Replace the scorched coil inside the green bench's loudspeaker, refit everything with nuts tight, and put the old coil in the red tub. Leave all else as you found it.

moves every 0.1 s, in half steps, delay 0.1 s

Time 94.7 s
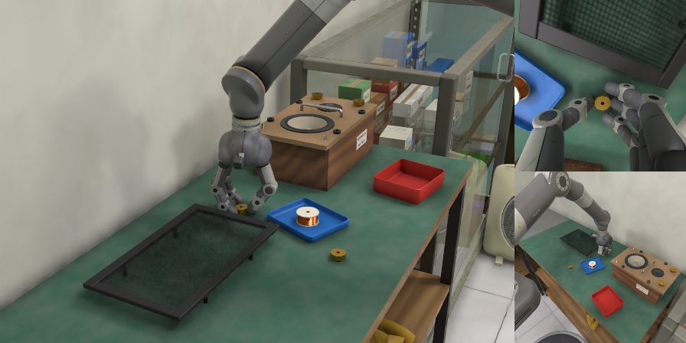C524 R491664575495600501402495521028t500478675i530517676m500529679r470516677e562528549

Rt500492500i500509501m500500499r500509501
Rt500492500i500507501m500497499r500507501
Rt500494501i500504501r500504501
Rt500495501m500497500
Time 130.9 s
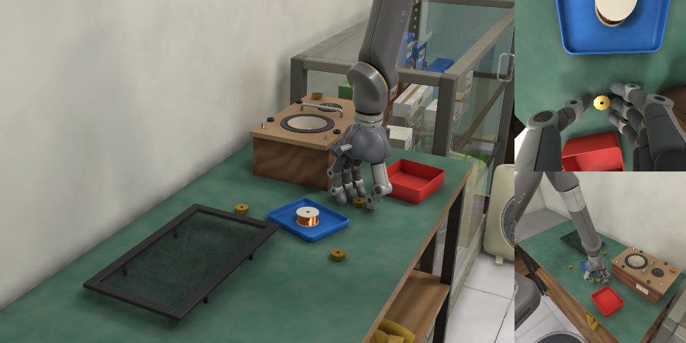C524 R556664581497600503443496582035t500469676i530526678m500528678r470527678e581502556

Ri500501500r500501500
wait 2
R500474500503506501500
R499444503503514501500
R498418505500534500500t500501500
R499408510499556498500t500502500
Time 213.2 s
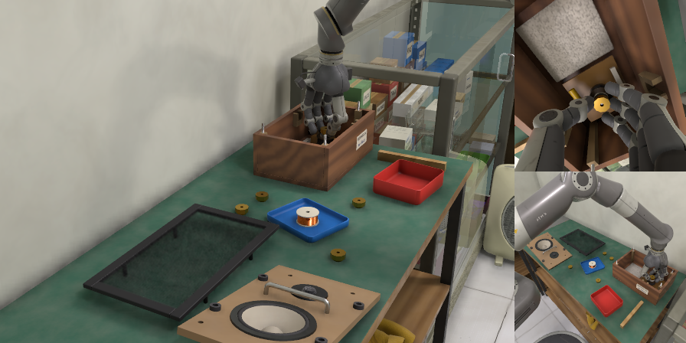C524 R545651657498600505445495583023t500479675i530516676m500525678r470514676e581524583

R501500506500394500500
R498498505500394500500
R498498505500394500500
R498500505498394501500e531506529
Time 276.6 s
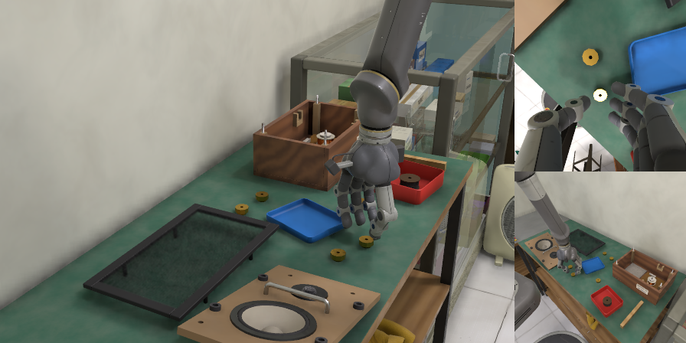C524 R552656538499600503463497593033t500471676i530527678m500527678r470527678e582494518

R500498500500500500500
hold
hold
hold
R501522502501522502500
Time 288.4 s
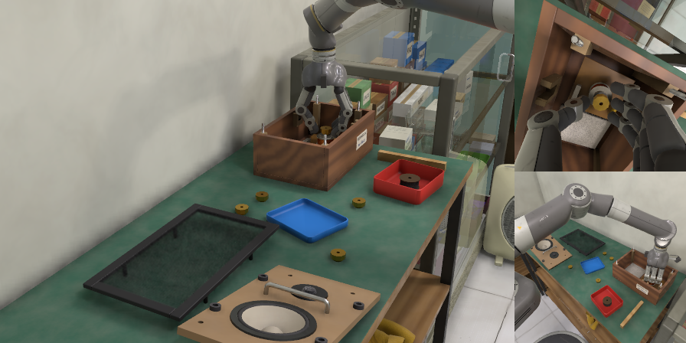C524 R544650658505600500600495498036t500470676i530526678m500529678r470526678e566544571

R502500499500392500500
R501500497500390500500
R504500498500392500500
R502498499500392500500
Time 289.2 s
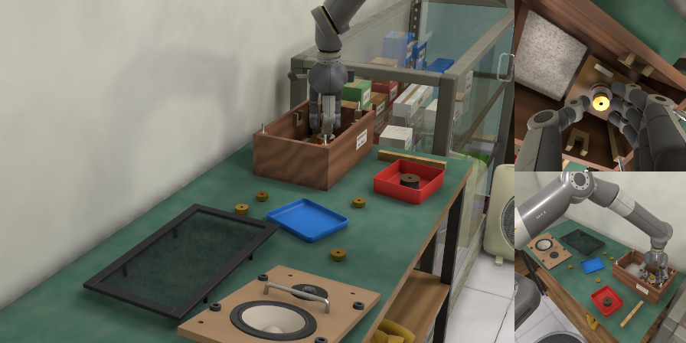C524 R545650658500600506492494600035t500470676i530527678m500528678r470527678e576527577

R503500501498392501500
R501498502498392501500
R502498504500392500500
R501500502500390500500
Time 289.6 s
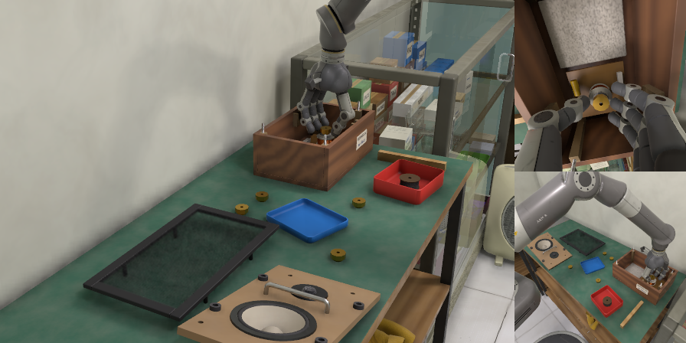C524 R545650658496600503421495561035t500470676i530527678m500528678r470527678e584522585

R501500502500390500500
R501500502500392500500
R501500502500392500500
R501500502500392500500
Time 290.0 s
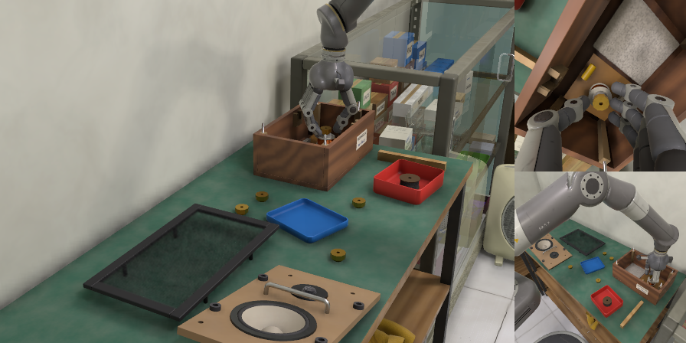C524 R545650658495600499402495483035t500470676i530527678m500528678r470527678e592521593

R498500501500392500500e520514524
R496500502500396500500
R498504501500422500500
R501504502500454500500
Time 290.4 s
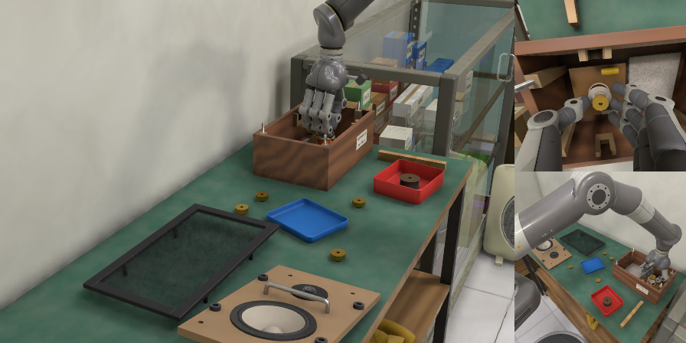C524 R545650659497600496443495418034t500470676i530527678m500528678r470527678e598524598

R500504500500478500500
hold
hold
hold
Rt500506500i500495500m500495500r500495500
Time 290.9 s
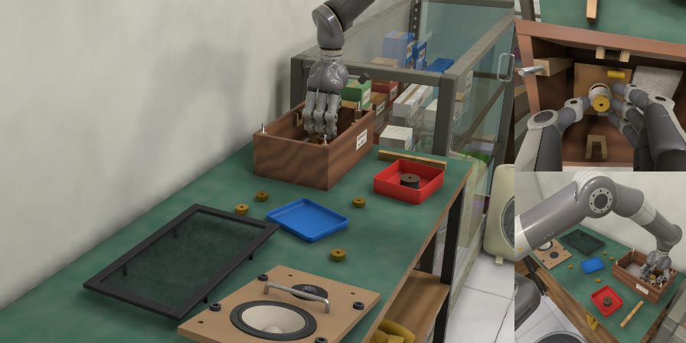C524 R545651659497600496456495410034t500470676i530527678m500528678r470527678e599525600

hold
Rt500506500i500495500m500495500r500495500
Rt500506500i500495500m500500499r500495500
Rt500505500i500495500r500495500
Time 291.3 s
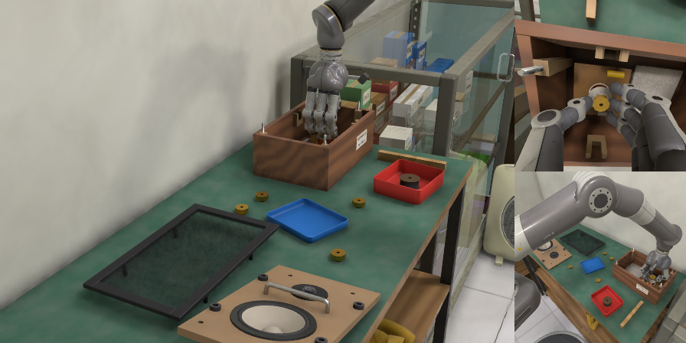C524 R545651659497600496456495410026t500475676i530522678m500525679r470522678e599525600

Rt500502499i500499500m500497499r500499500
Rt500505498i500499499m500494499r500499499
Rt500508496i500498498m500491498r500498498
R501500497500524500500t500510496
R501500497500566500500t500510496i500497499m500491498r500497499
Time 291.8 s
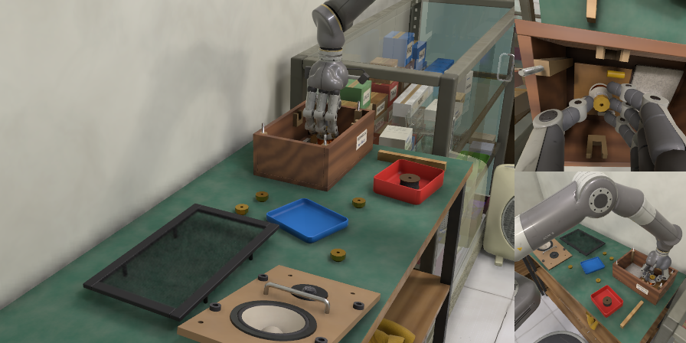C524 R545651659497600496456495410024t500478676i530519677m500525678r470519677e599525600

R501498497500596500500
R500498496500606500500t500509497
R500500496500608500500
R500500496500608500500
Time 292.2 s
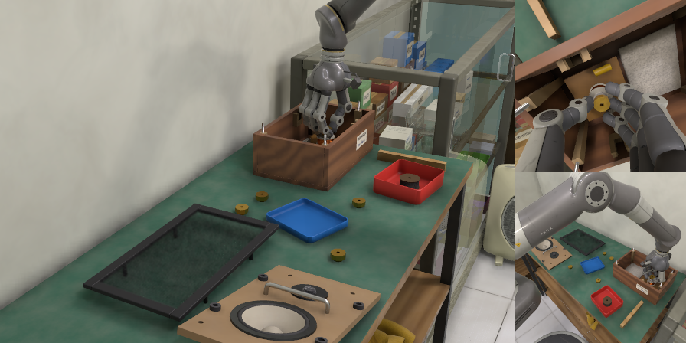C524 R545651659495600498411495454023t500478675i530516676m500525678r470516676e595523596

R498498496500606500500
R498498496500604500500
R496500497500606500500
R496500497500606500500e456508460
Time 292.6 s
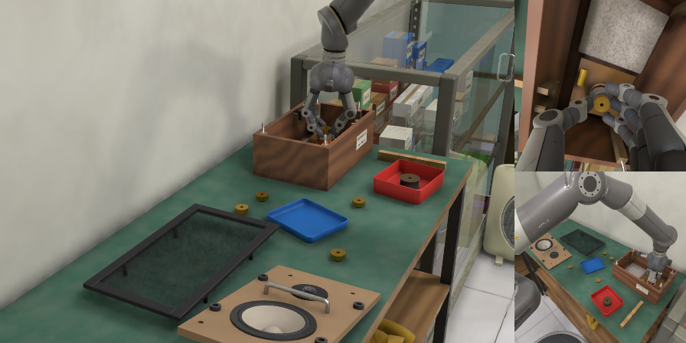C524 R545651658495600502406495533023t500478675i530516676m500525678r470516676e589522590

R497500499500606500500
R497500499500606500500
R497500499500606500500
R496500500499606498500
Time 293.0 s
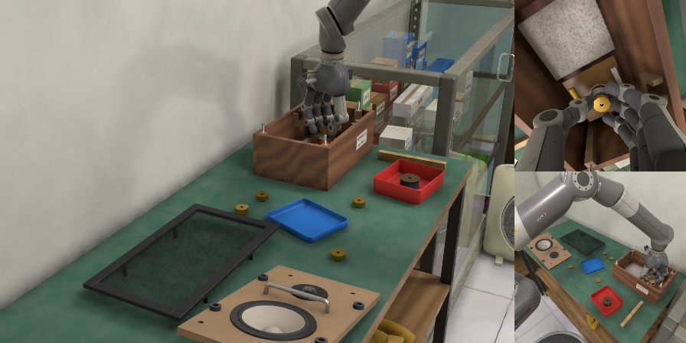C524 R545651658497600505460495591023t500478675i530516676m500525678r470516676e580524582

R496500502499606498500
R498500501502606499500
R499500503502606499500
R499500503500606500500
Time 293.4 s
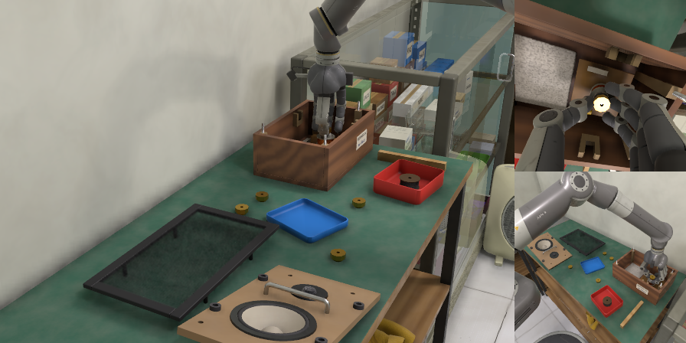C524 R544651658502600505538495592023t500478675i530516676m500525678r470516676e572531575

R499500503500606500500
R500500504500606500500
R502500504500606500500e483542489
R502500504500606500500
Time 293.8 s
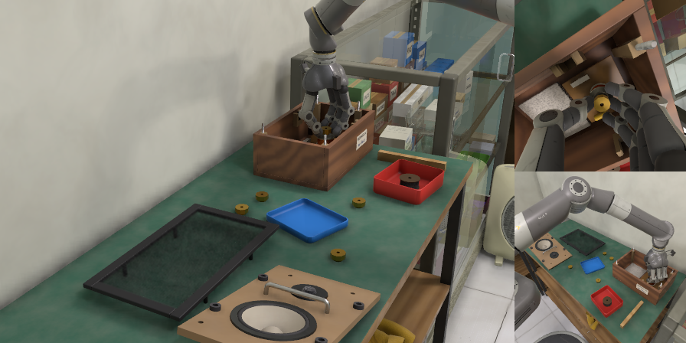C524 R544651658505600502593495536023t500478675i530516676m500525678r470516676e567539572

R502500504500606500500
R504500503500606500500
R503500501500606500500
R503500501500606500500
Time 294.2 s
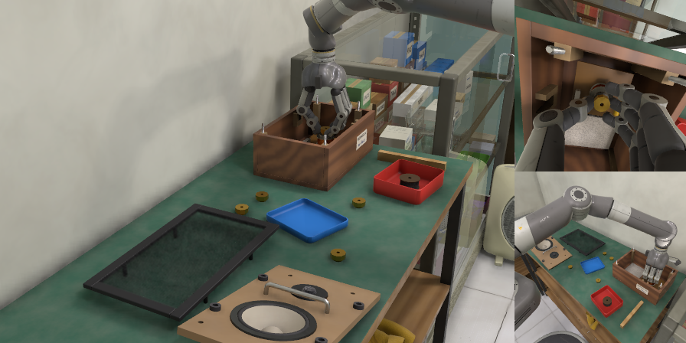C524 R544651659505600498590495457023t500478675i530516676m500525679r470516676e565547571

R504500500500582500500
R502498499500540500500
hold
hold
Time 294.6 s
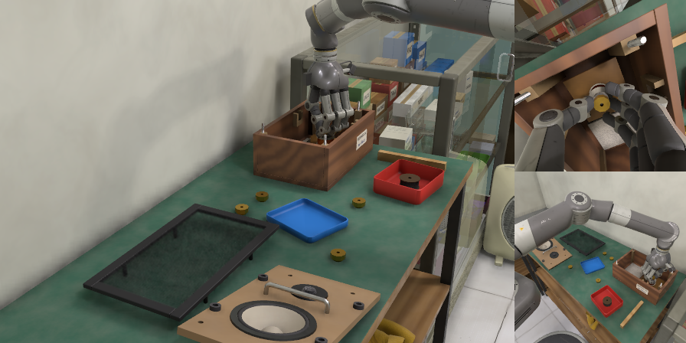C524 R544651659503600496552495415023t500478675i530516676m500525679r470516676e564551571

Rt500507498m500492498
R502496499500496500500t500502499m500497499
R501494497500484500500t500499500i500501500m500501500r500501500
R501494497500466500500t500498500i500502500m500502500r500502500
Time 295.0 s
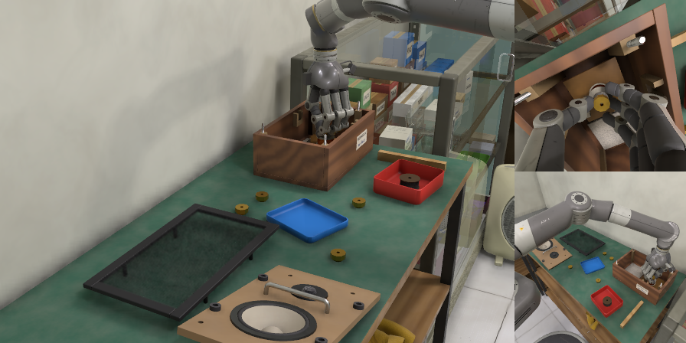C524 R544651659503600495554495416024t500477676i530516676m500525679r470516676e564551571

R501494497500434500500t500497500i500504500m500504500r500504500e502484499
R499498498500406500500t500496500i500505500m500505500r500505500
R498500496500392500500t500495500i500507501m500502500r500508501
R501500497500390500500t500495500i500507502m500499500r500507502
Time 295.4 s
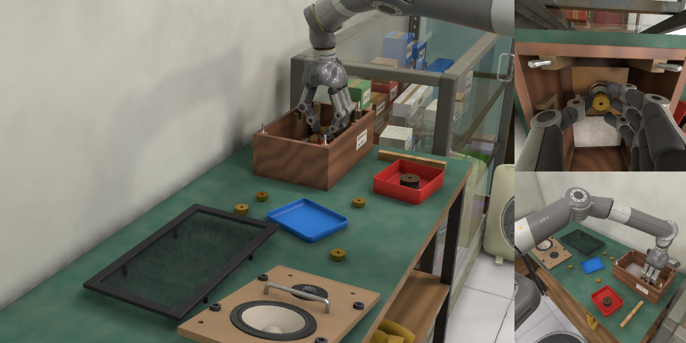C524 R544650658505600498590495457032t500474676i530520676m500529679r470520676e565548571

R501498497500392500500t500497500r500506502
R499498498500392500500i500504501
R501500497500390500500e512466505
R501500497500390500500r500501500
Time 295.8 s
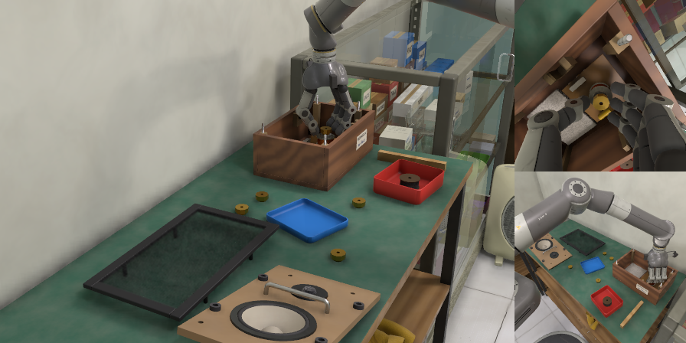C524 R544650658505600502592495539034t500470676i530526678m500528679r470526678e567539571

R504500498500392500500r500501500
R503498501500392500500
R502498499500392500500
R502498499500392500500
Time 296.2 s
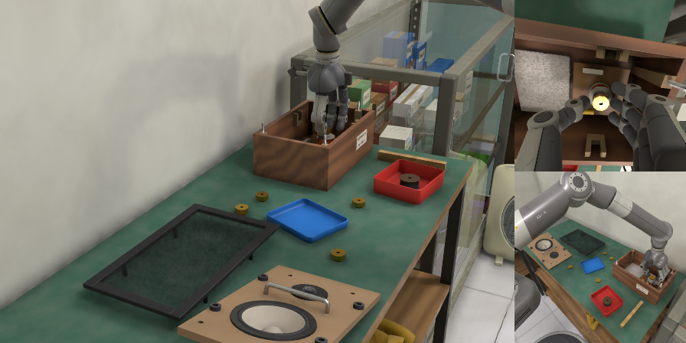C524 R544650658502600505533494594034t500470676i530527678m500527679r470527678e572531574

R504500498500392500500
R503500501500390500500
R503500501499390498500
R503498501499392498500
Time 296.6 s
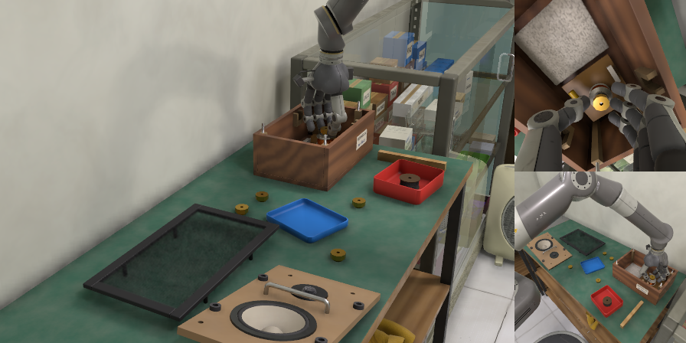C524 R545650658497600505452494588034t500470676i530527678m500527679r470527678e580524581

R501498502498392501500
R502498504498392501500
R502500504500392500500e533500532
R501502502500392500500
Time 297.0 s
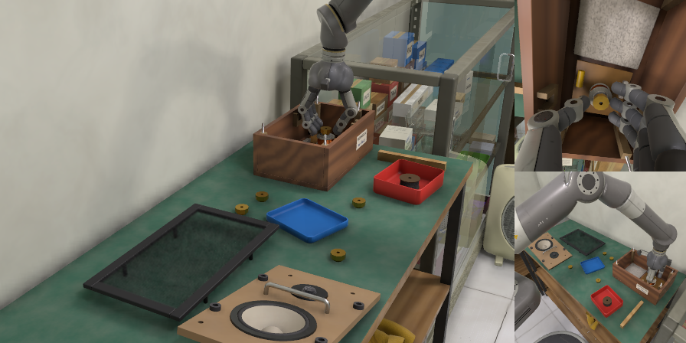C524 R545650658495600501403495524034t500470676i530527678m500527679r470527678e589521589

R498500501500390500500
R499500503500390500500
R499500503500392500500
R499500503500398500500
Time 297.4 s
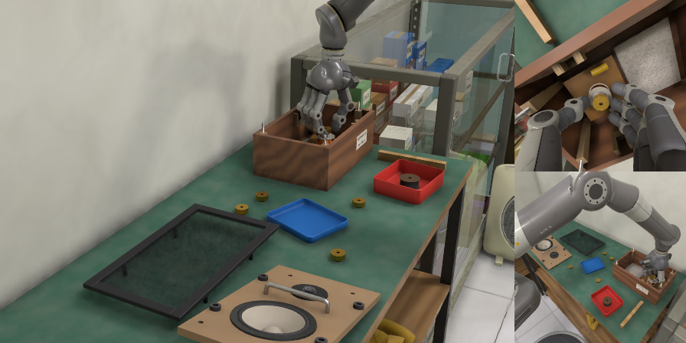C524 R545650659496600498417495444034t500470676i530527678m500527679r470527678e595523596

R500502500500422500500
R500506500498452501500
R500504500500478500500
R500502500500494500500
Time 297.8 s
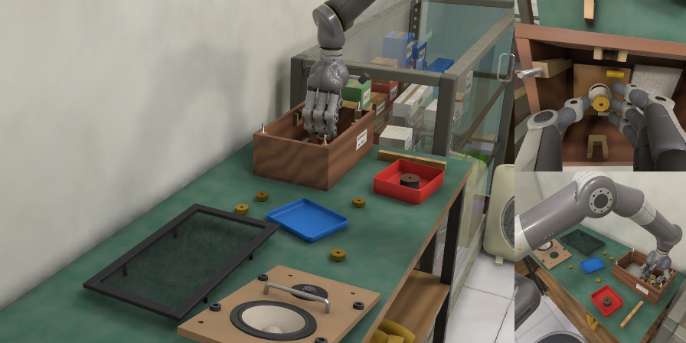C524 R545651659497600495455495411034t500470676i530527678m500527679r470527678e599525600

hold
hold
Rt500505500i500496500m500494500r500496500
Rt500506500i500495500r500495500
Ri500495500m500494499r500495500
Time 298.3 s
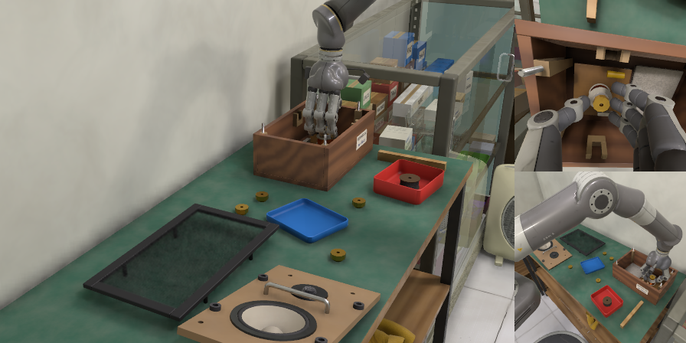C524 R545651659497600495456495410033t500471676i530527678m500527679r470527678e599526600

Rt500506500i500495500m500499499r500495500
Rt500501500i500495500m500500499r500495500
Rt500502499i500501500m500497499r500499500
Rt500504498i500500499m500494498r500499499
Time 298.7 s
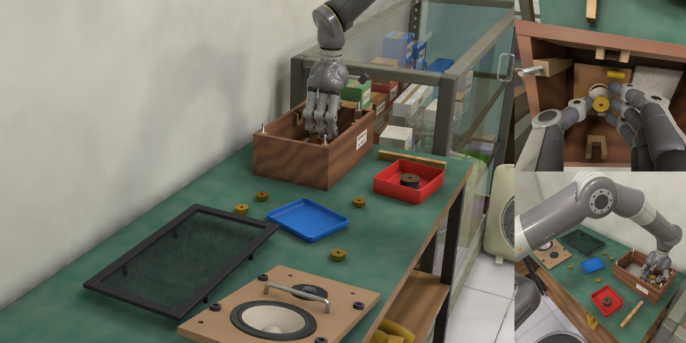C524 R545651659497600495456495410027t500475676i530521678m500526679r470521678e599525600

Rt500509497i500498499m500491498r500498499
R500498500500508500500t500511496i500496498m500491497r500496498
R499498498500544500500i500496499m500491498
R501498497500584500500m500490497
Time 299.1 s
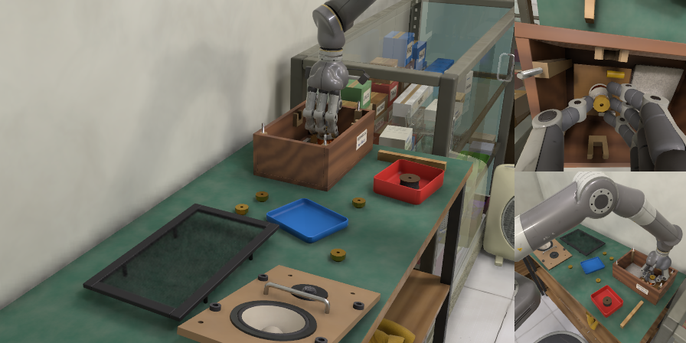C524 R545651659497600495450495414025t500477676i530518677m500525679r470518677e599525600

R501498497500604500500e471486472
R500498496500608500500
R498498496500606500500t500509497
R499498498500606500500
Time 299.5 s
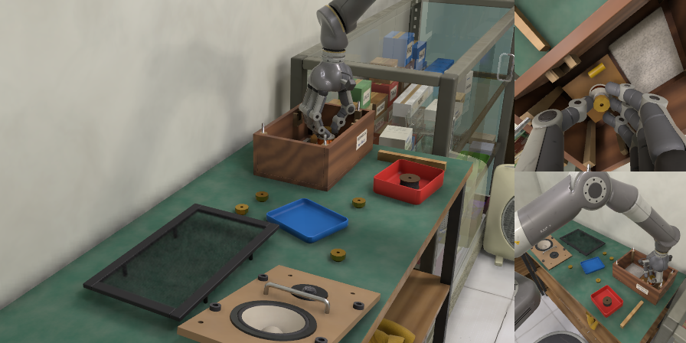C524 R545651658495600499404494473025t500477675i530517676m500525679r470516676e594523595

R499498498500606500500
R498498496500606500500
R497498499500606500500
R497498499499606498500
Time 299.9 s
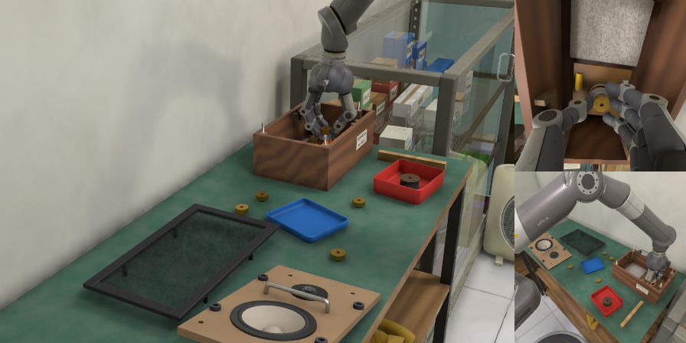C524 R545651658495600502414494551025t500477675i530517676m500525679r470516676e587522588

R497498499501606497500
R497500499502606499500
R498498501500606500500
R498498501500606500500
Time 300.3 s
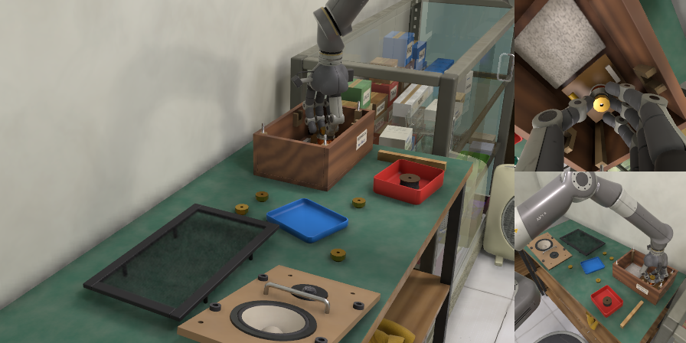C524 R545651658499600505478495597025t500477676i530517676m500525679r470516676e579525581

R498498501502606499500e461534466
R498498501502606499500
R499498503500606500500
R499498503500606500500
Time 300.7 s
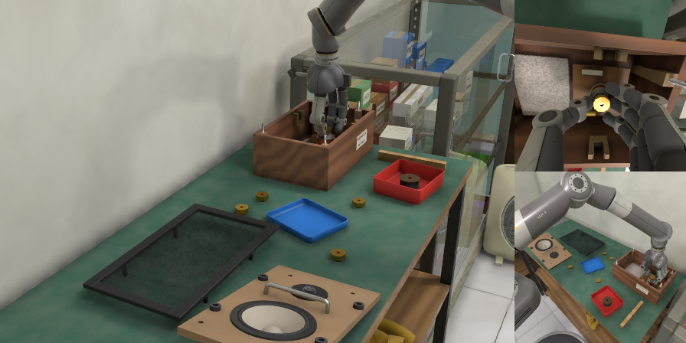C524 R544651658503600504556495583025t500477675i530517676m500525679r470516676e571532574

R501498502500606500500
R501500502500606500500
R501500502500606500500
R501498502500606500500
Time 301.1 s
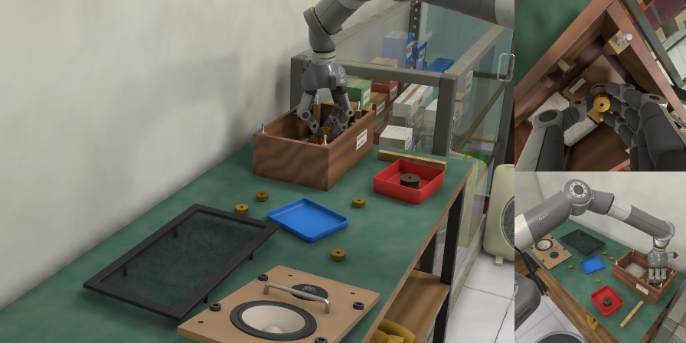C524 R544651658505600501598495517025t500477676i530517676m500525679r470516676e567540572

R503498501500608500500
R503498501500606500500e490534494
R503498501500606500500
R503498501500598500500
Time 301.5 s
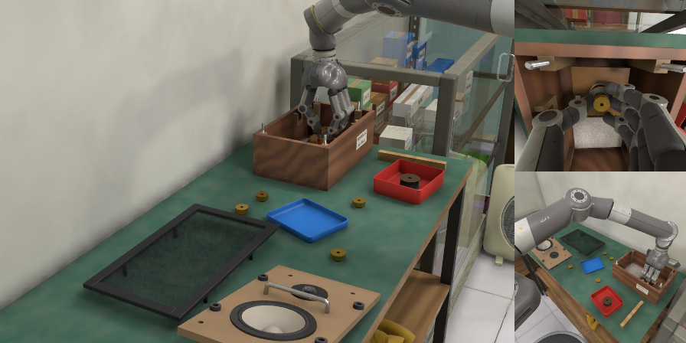C524 R544651659504600497580495440025t500477676i530517676m500525679r470516676e565548571

R502498499500562500500
hold
hold
hold
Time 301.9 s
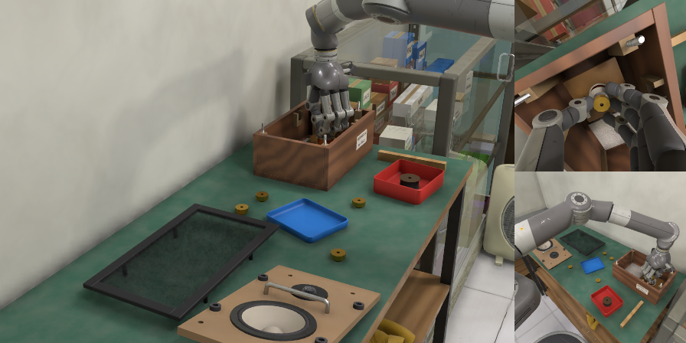C524 R544651659503600496552495415025t500477676i530517676m500525679r470516676e564552570

Rt500505499m500495499
R501496497t500499500m500499500
R501494497500484500500t500498500i500502500m500502500r500502500
R499496498500464500500t500498500i500503500m500503500r500503500
R499498498500434500500t500497499i500505500m500504499r500505500
R499500498500406500500t500496500i500505500r500505500
